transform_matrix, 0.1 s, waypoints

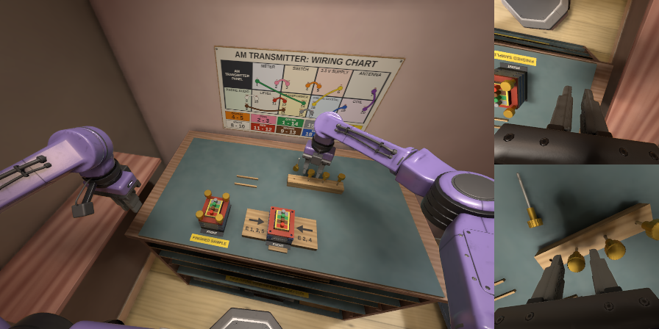R 625 -194 97, -4 1 -100, -36 -93 1, 39. L 370 339 202, 0 0 -100, 10 100 0, 17. Base. Head 5 48. Camera 129 7 664, 67 6 -74, 9 -100 0
right matrix: 0.934 -0.356 -0.036 0.625 -0.356 -0.935 0.007 -0.194 -0.036 0.007 -0.999 0.097; gripper: 0.039
left matrix: -0.995 0.097 0.002 0.370 0.097 0.995 -0.002 0.339 -0.002 -0.002 -1.000 0.202; gripper: 0.017
base: 0.000 0.000 0.000
head: 0.090 0.836

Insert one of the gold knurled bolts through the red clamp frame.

right matrix: 0.934 -0.355 -0.036 0.625 -0.355 -0.935 0.007 -0.194 -0.036 0.006 -0.999 0.097; gripper: 0.000
left matrix: -0.995 0.096 0.004 0.370 0.096 0.995 0.004 0.338 -0.004 0.005 -1.000 0.202
head: 0.085 0.836
